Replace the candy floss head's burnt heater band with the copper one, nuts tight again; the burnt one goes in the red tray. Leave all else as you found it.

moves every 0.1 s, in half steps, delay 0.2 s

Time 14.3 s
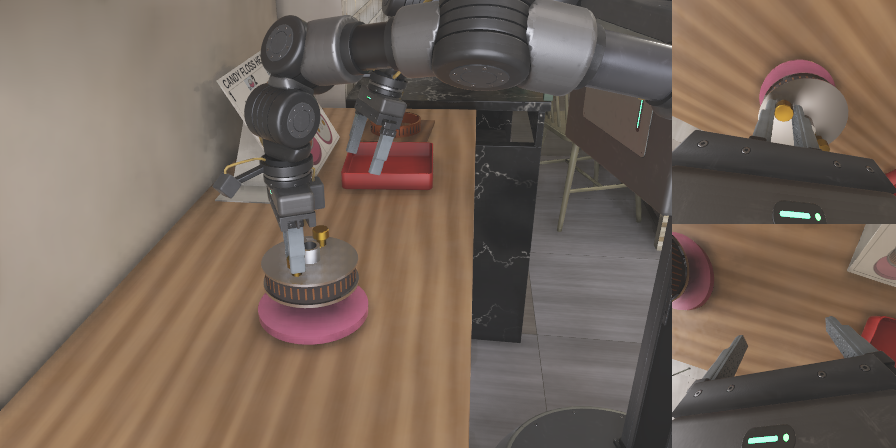C527 R508607522468594489468500595110e536522587 L481613442500600500445500584025e537532418

L502498501498374499500e501496506
L501498503498376499500e500498507
L501498503500374500500e500498504
L499498502500372500500e498500506
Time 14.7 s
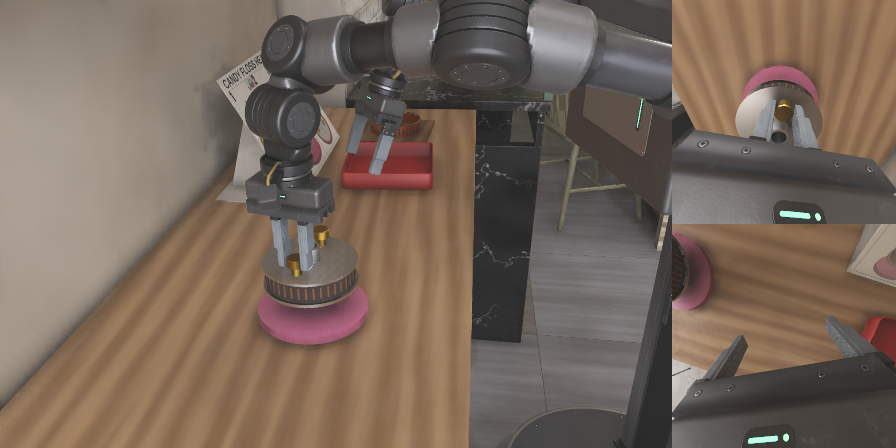C527 R508607522468594489468500595110e536522587 L481613442500600500402500521025e537532418

L499498502500374500500e498500506
L499498502500374500500e499502502
L499498502500374500500e499502502
L499498502500374500500e500502500
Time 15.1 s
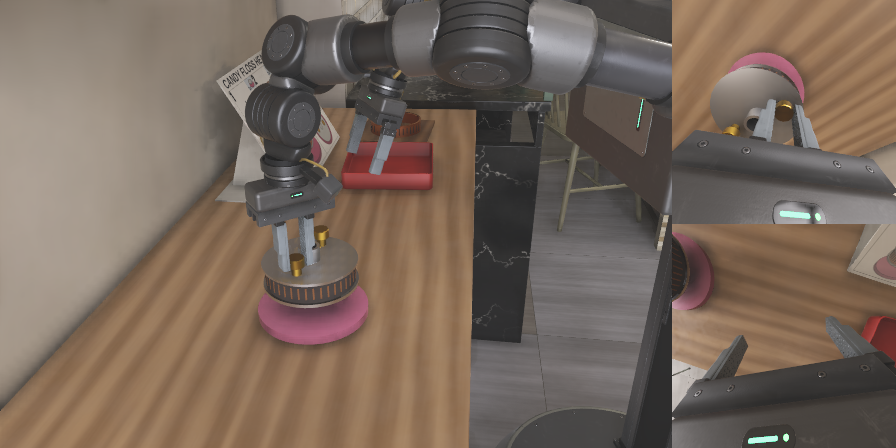C527 R508607522468594489468500595110e536522587 L481613442500600500423500436025e537532419

L499498502500376500500e501498503
L499498502500382500500e501498503
L499498502500424500500
L499498502500468500500
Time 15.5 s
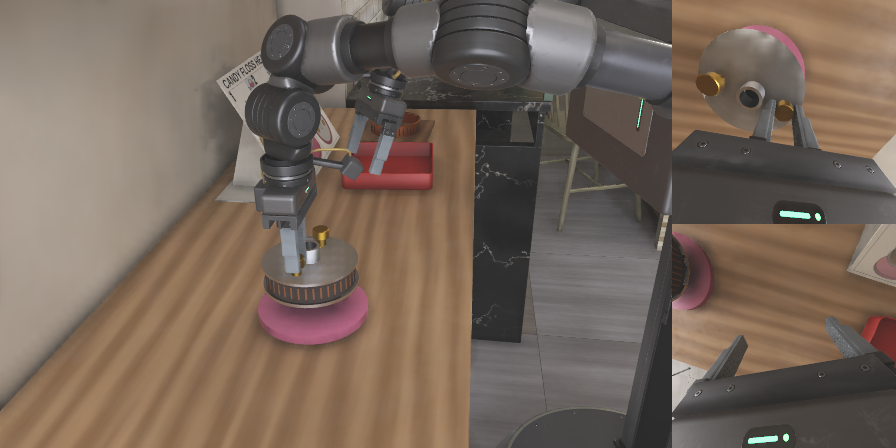C527 R508607522468594489468500595110e536523587 L481613442500600500508500400025e537532419

hold
hold
L500500500500500500500
hold
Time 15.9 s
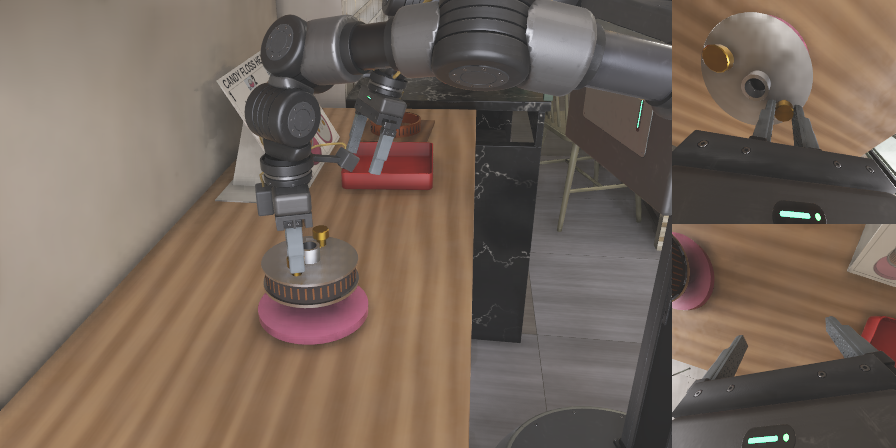C527 R508607522468594489468500595110e536523587 L481613442500600500515500401025e537532419

hold
hold
L499500502500500500514
L499500502500500500509
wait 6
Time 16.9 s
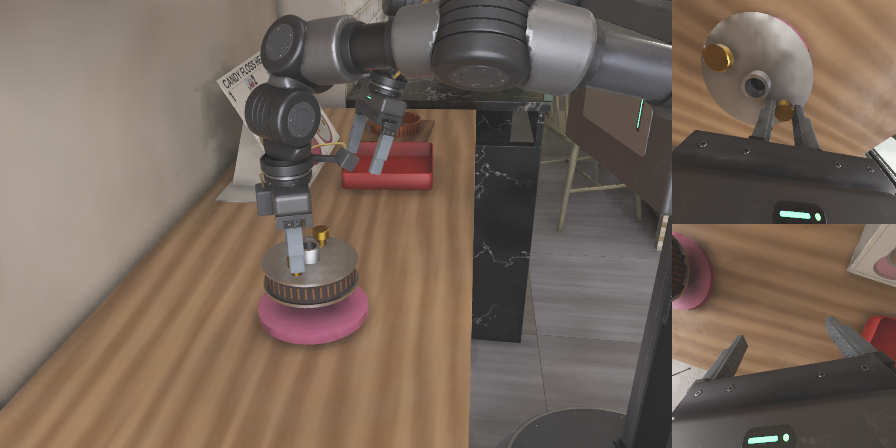C527 R508607522468594489468500595110e536523587 L481613442500600500515500401034e537532419

L501500498500504500500
L501498498500542500500
L500498500500590500500
L499498502500620500500
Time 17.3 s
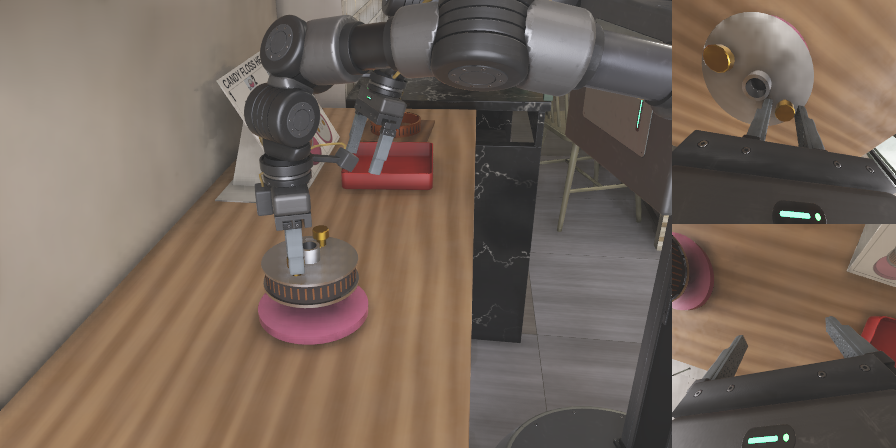C527 R508607522468594489468500595110e536523587 L481613442500600500504500400034e537532419

L500498500500624500500
L502500501500624500500e503488502
L500500500500624500500e501498498
L500500500500626500500e499504497
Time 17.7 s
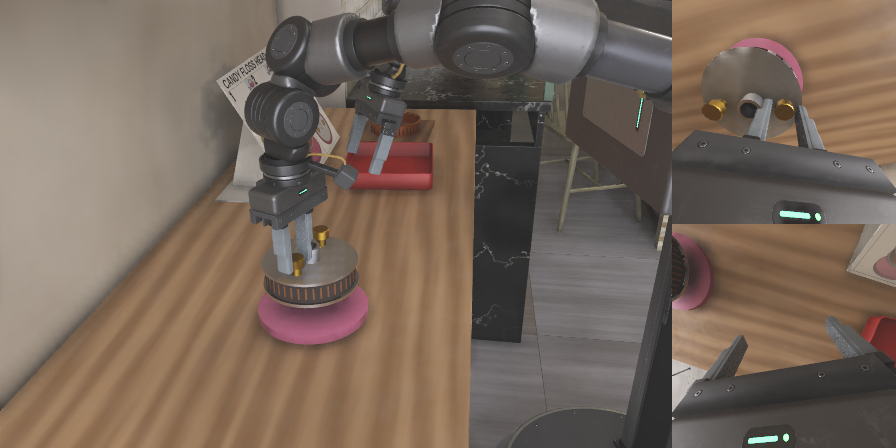C527 R508607522468594489468500595110e536522587 L481613442500600500426500432034e538528420

L500500500500624500500e501500498
L500500500500624500500e500500500
L500498500500624500500e500500500
L500500500500624500500e500500500
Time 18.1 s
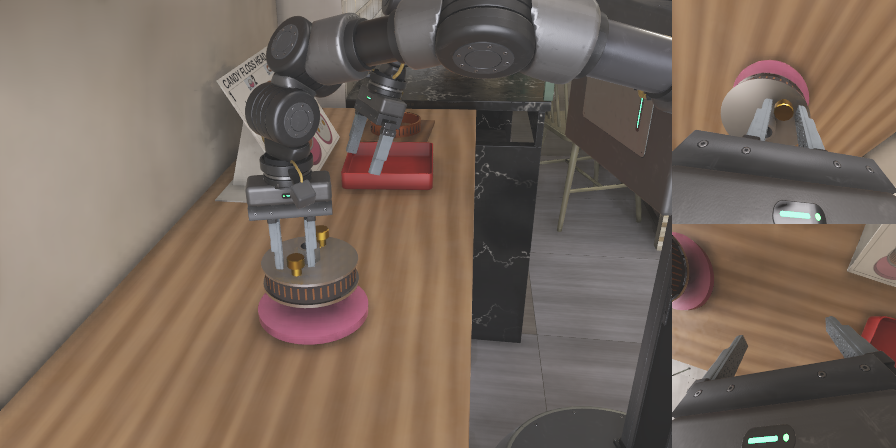C527 R508607522468594489468500595110e536523587 L481613442500600500404500526034e538528420

L500500500500626500500e500498500
L500500500500628500500e500498500
L500500500500626500500e500500500
L503500499500626500500e500500500
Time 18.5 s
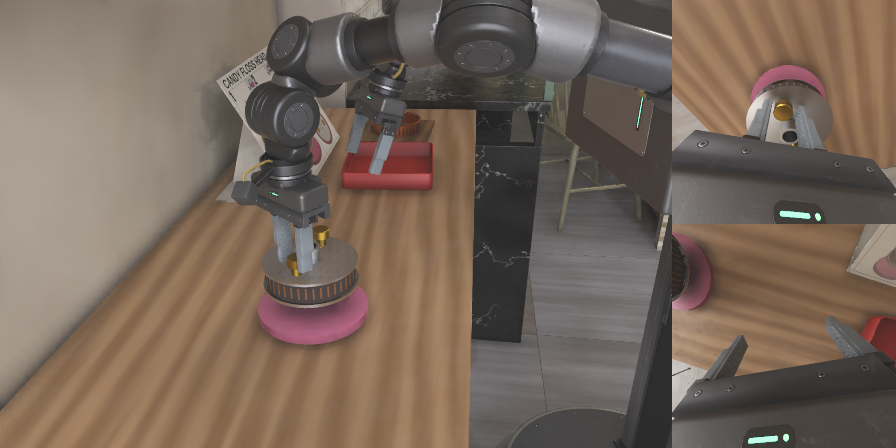C527 R508607522468594489468500595110e536522587 L481613442500600500450500587034e538528420

L502498501500626500500e500500500
L500498500501626498500e500502500
L500500500501626498500e499502502
L500502500500626500500e500502500
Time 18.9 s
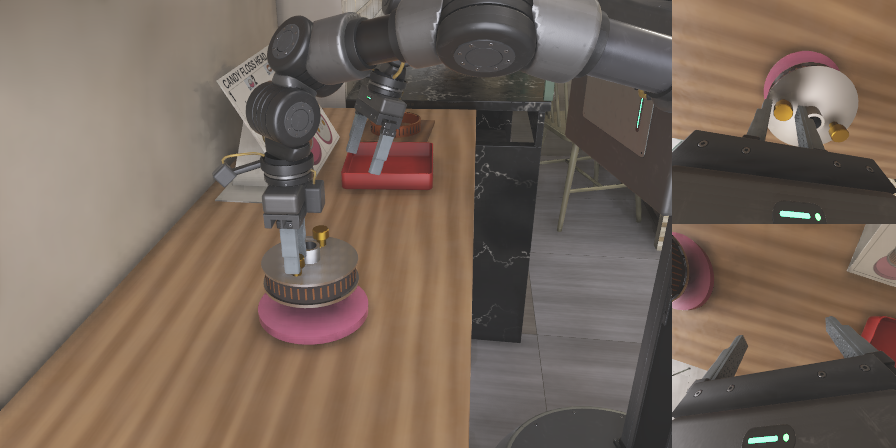C527 R508607522468594489468500595110e536522587 L481613442500600500537500593034e538528420

L500500500500628500500e501500498
L500498500500626500500e501498498
L500498500500626500500e501496503
L500500500500624500500
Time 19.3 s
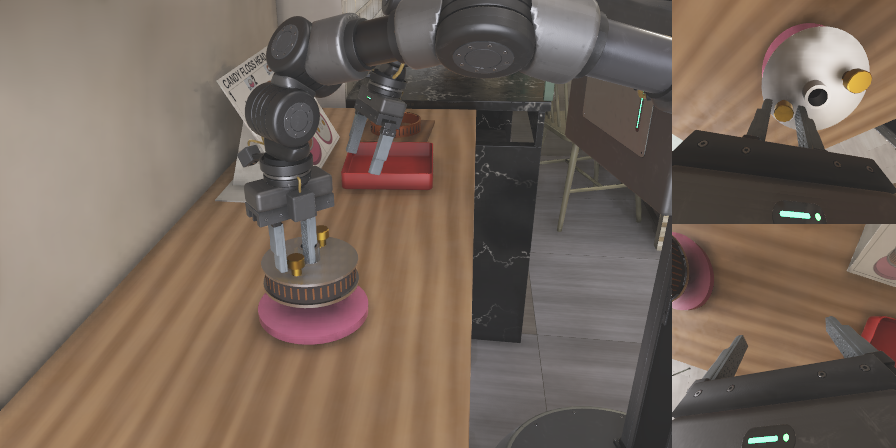C527 R508607522468594489468500595110e536522587 L481613442500600500598500518034e538528420

L500500500501622498467
L501500498501586498500
L501498498500538500500
L500500500
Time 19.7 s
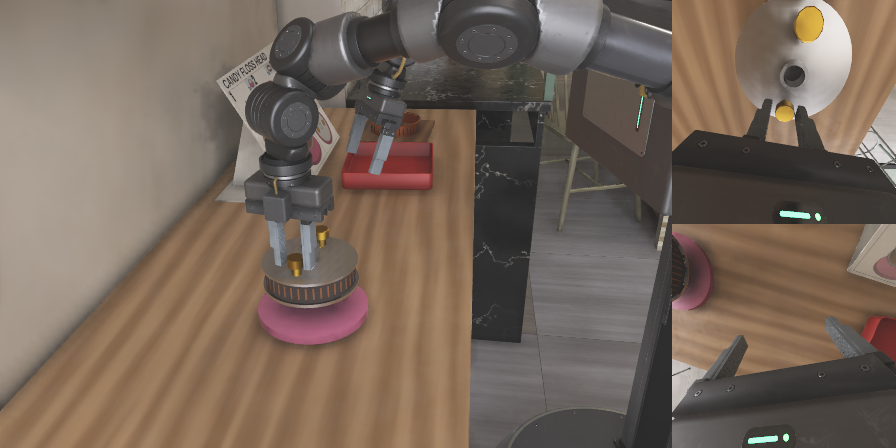C527 R508607522468594489468500595110e536523587 L481613442501600500587499451025e539525421

L500500500500496500500
L499500502500458500500
L499500502500410500500
L499500502499382502500
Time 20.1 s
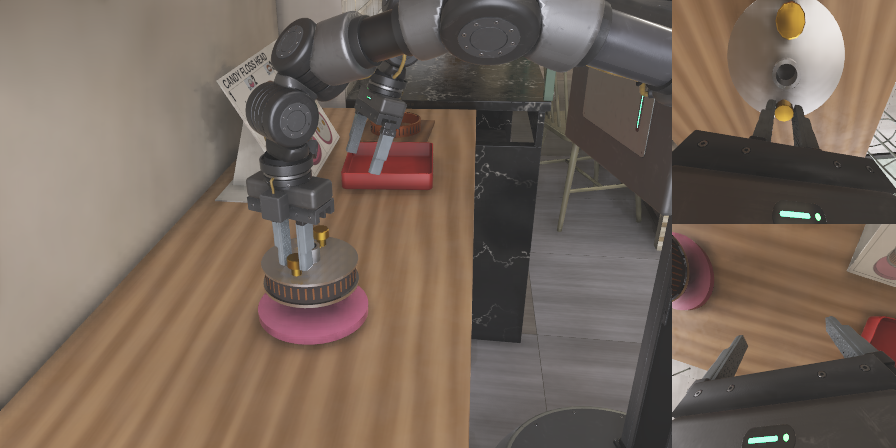C527 R508607522468594489468500595110e536523587 L481613442501600500594499465024e539525421

L500500500499376502500
L500500500499374502500
L500500500500372500500
L500500500500374500500e498508496
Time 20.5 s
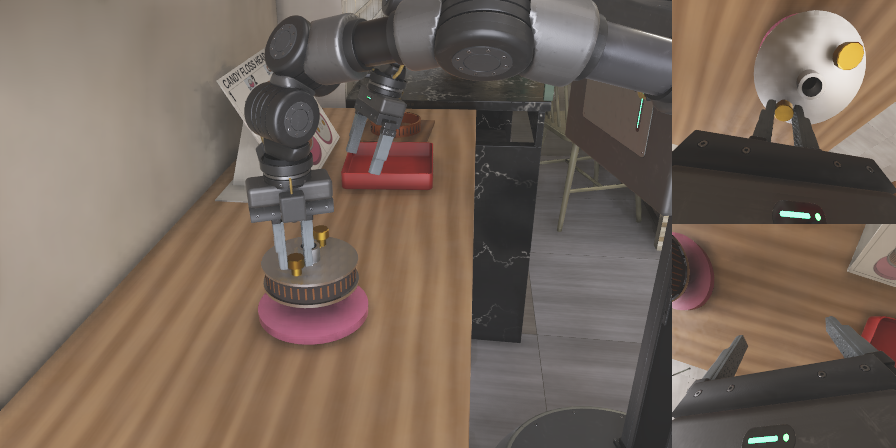C527 R508607522468594489468500595110e536523587 L481613442501600500586499551024e538531419

L500500500499374502500e501496498
L500500500499374502500e500498500
L500498500500374500500e498504499
L500498500498374499500e500500504
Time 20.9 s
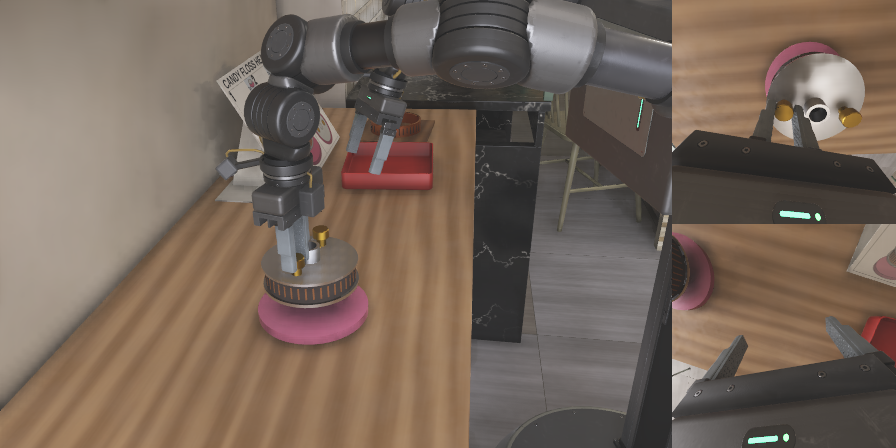C527 R508607522468594489468500595110e536523587 L481613442500600500514500599024e537532419

L500498500497374501500e501498503
L500498500497374501500e502498501
L500498500498376499500e500496507
L500498500498376499500e501496506
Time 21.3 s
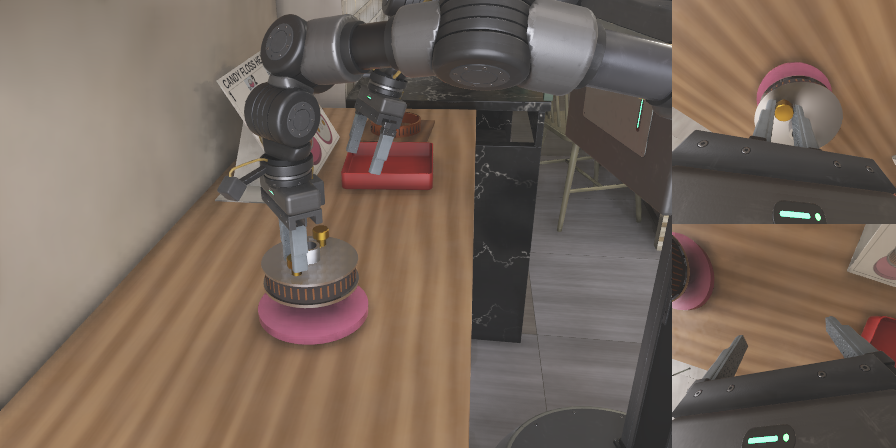C527 R508607522468594489468500595110e536523587 L481613442500600500431500572024e537532418

L499498502498376499500e501498506
L499498502498374499500e500502504
L499498502498372499500e500504504
L499498502498374499500e500500507
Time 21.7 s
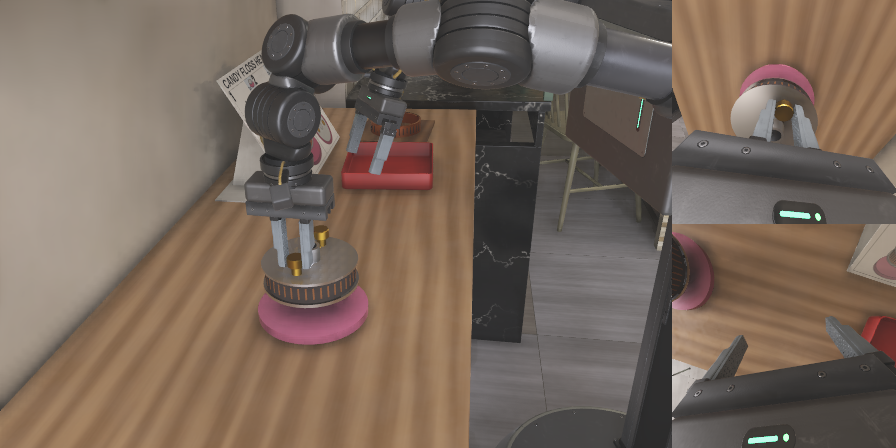C527 R508607522468594489468500595110e536522587 L481613442500600500400500492024e538532418

L499498502498374499500e501500506
L499498502500376500500e500498504
L499498502500374500500e501498503
L499498502500374500500e500500504
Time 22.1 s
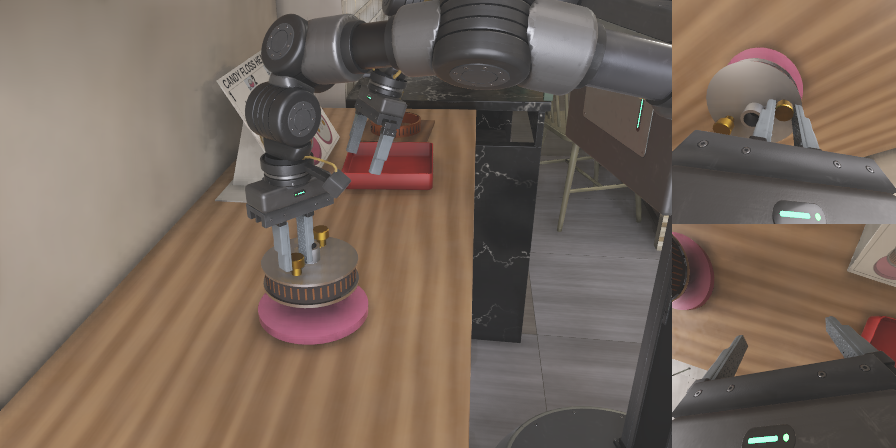C527 R508607522468594489468500595110e536523587 L481613442500600500445500416024e537532418

L499498502500378500500e500502500
L499498502500414500500
L499498502500462500500
hold
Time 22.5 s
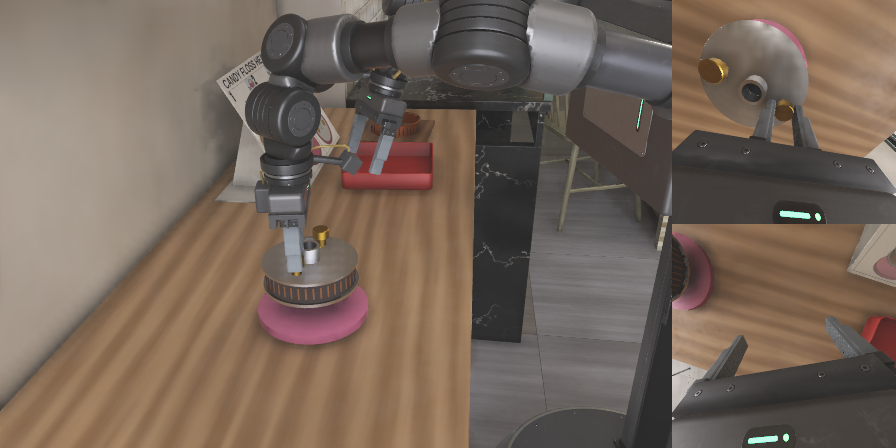C527 R508607522468594489468500595110e536522587 L481613442500600500510500401024e537532419

hold
L499498502500502500514
L499498502500502500509
hold
hold
